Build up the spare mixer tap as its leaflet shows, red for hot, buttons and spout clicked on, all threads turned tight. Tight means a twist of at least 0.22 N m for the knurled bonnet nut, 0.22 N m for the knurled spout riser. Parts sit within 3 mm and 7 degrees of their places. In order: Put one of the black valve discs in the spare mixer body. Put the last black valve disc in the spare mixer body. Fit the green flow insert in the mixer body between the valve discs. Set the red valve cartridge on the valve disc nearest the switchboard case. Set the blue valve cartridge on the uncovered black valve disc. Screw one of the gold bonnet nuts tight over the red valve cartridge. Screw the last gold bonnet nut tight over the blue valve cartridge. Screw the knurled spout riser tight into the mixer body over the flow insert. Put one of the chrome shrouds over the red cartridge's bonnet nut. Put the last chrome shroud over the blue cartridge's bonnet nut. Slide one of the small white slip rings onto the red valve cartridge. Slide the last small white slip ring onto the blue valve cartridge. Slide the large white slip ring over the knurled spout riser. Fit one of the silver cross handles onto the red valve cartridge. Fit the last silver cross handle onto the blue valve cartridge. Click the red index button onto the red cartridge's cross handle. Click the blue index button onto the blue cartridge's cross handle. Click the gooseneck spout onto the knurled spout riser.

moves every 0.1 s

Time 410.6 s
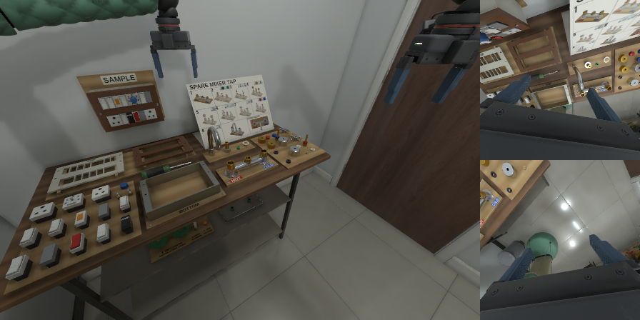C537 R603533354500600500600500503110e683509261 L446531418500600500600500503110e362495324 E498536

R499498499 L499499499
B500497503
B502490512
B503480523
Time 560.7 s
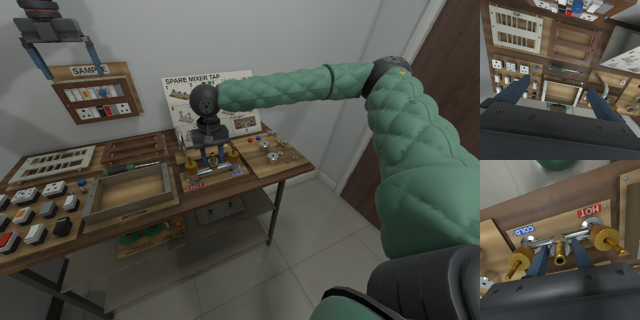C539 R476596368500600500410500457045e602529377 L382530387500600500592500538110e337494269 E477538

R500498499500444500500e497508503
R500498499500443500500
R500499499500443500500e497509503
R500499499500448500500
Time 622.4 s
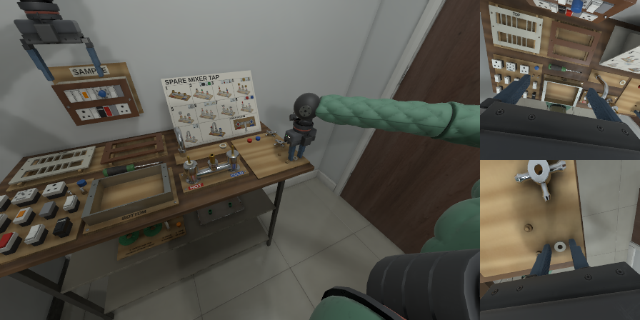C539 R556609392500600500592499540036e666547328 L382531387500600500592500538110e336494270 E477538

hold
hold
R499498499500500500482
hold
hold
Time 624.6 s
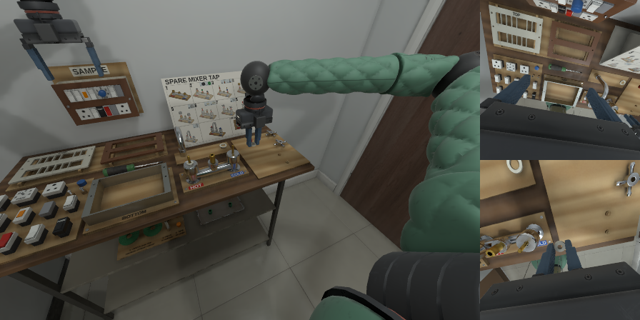C539 R509583380501600500592499540021e635524357 L382530387500600500592500538110e337494270 E477538

R456478487
R464483489e464484519
R474489492e472489514
R484495495e482493509
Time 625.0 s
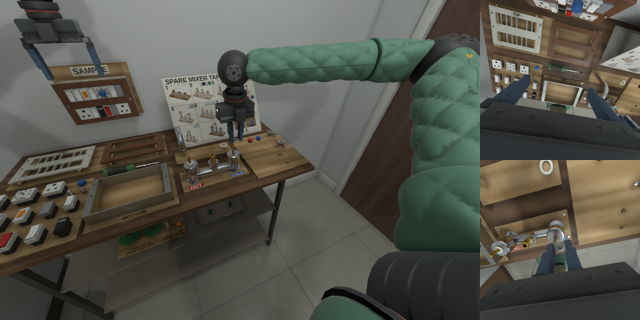C539 R495578376501600500592499540021e622517364 L382530387500600500592500538110e337494270 E477538

R490500496e487500508
R495502497e492503506
Re495502504
R500500499
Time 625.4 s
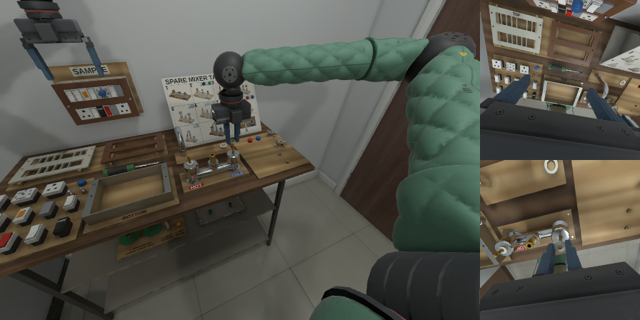C539 R493579376500600500592500540021e619516366 L382530387500600500592500538110e337494269 E477538

hold
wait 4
R501499499
hold
hold
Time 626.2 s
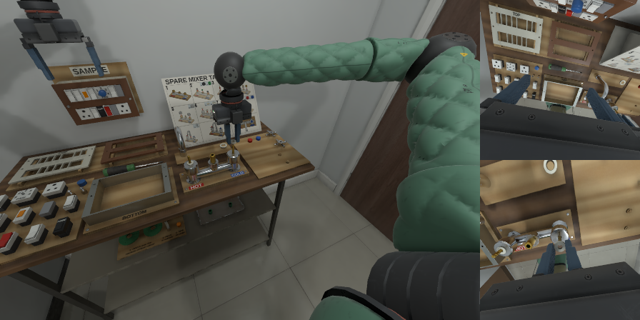C539 R494579376500600500592500540021e619516366 L382530387500600500592500538110e337494270 E477538

hold
R499503498
R499507498
R499508498
R499505499
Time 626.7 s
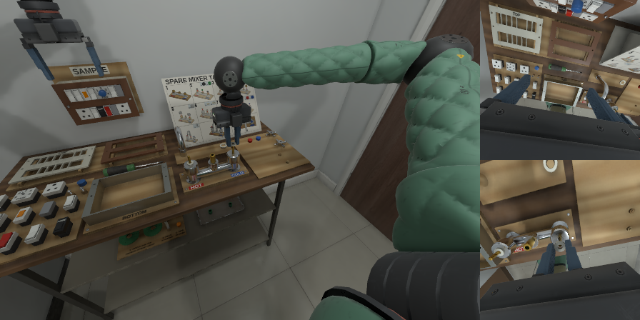C539 R493582376500600500592500540021e619517366 L382530387500600500592500538110e337494270 E477538

R500503499
R500502499
hold
hold
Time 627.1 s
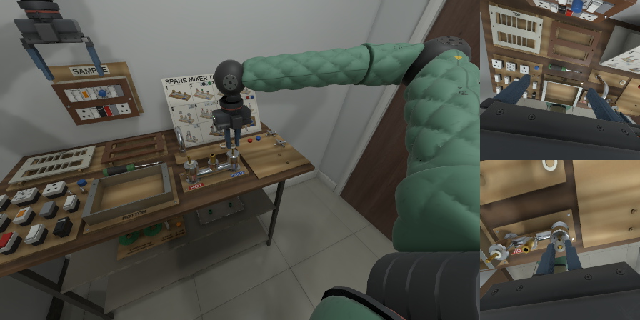C539 R493583376500600500592500540021e619518366 L382530387500600500592500538110e337494270 E477538

hold
R500507498
R500514498
R500515499
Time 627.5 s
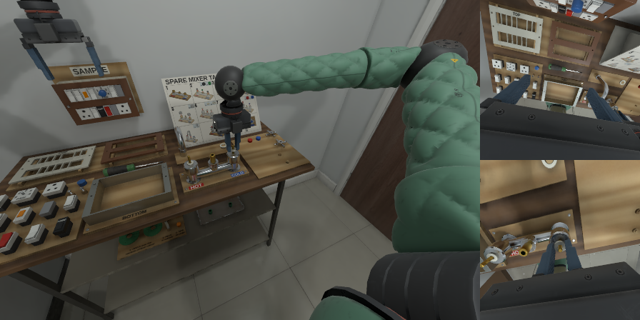C539 R493587376500600500592500540021e619519367 L382530387500600500592500538110e337494270 E477538

R499510499
R499505499
R500502499500500500510
hold
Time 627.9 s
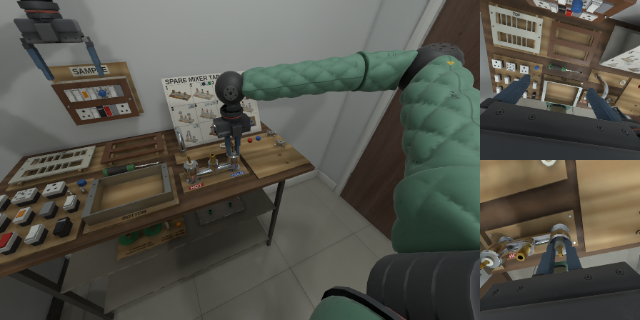C539 R493590376500600500592500540021e619521368 L382530387500600500592500538110e337494270 E477538

hold
hold
R499497499
R499493499e496497502
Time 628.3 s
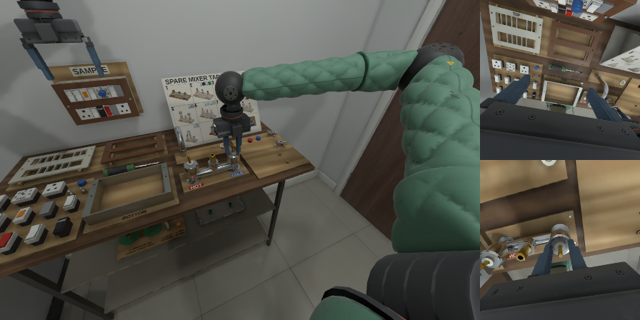C539 R493590376500600500592500540031e619521368 L382530387500600500592500538110e337494270 E477538

R499489501500500500515e496494501
R495490513
R490494527
R486501538
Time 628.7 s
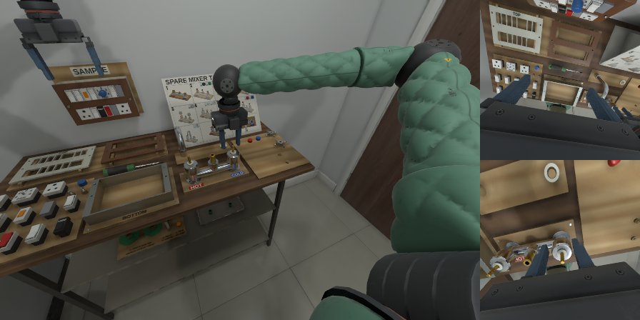C539 R491587384500600500592500540046e616519369 L382530387500600500592500538110e337494270 E477538

R485506545e477504513
R484509547e474505514
R484509546e474507514
R485513540e474509514
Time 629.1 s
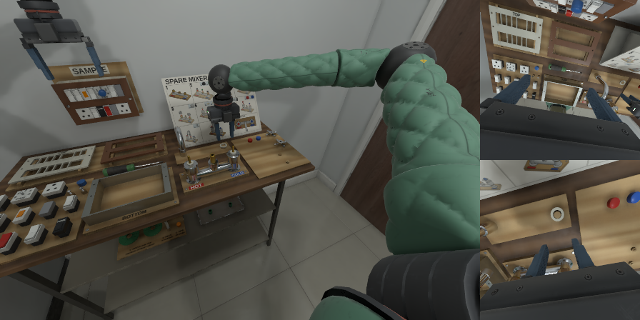C539 R484591403500600499592500540046e608521373 L382530387500600500592500538110e337494269 E477538

R488516534e476511513
R492517524e482511510
R495515514
R498510506
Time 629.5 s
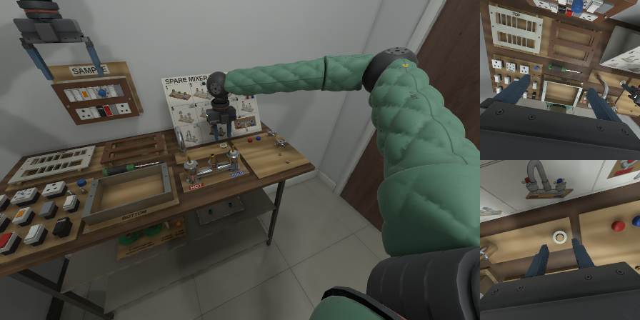C539 R481598413501600499592500540046e602524376 L382530387500600500592500538110e337494269 E477538

R499505501
R500503499
R500502499
R500500499
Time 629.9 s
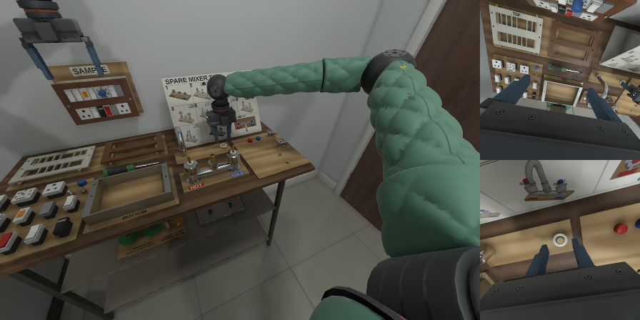C539 R481600413500600500592500540046e601525377 L382530387500600500592500538110e337494269 E477538

hold
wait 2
R500503499
R501509499
R501513499
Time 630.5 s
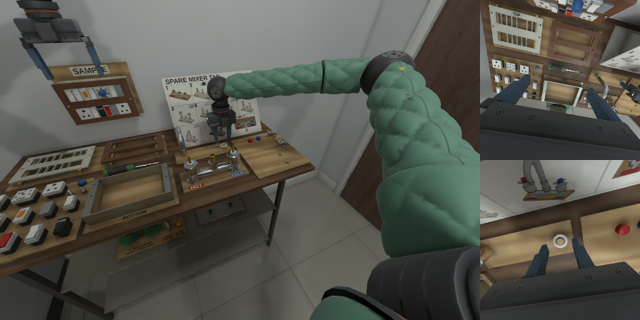C539 R481602413500600500592500540046e601526377 L382530387500600500592500538110e337494269 E477538

R500513499
R500510498
R500507498
R500503499e493502503
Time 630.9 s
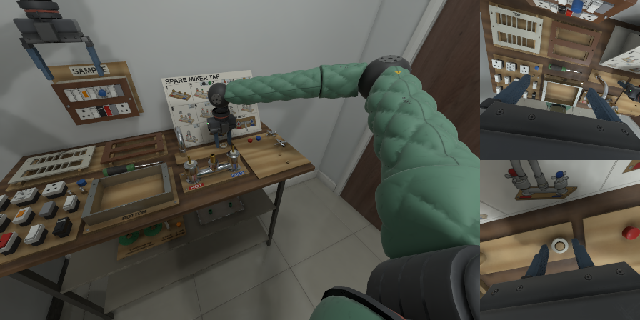C539 R481607413500600500592500540046e601529377 L382530387500600500592500538110e337494269 E477538

hold
hold
hold
R500499499501500500482
hold
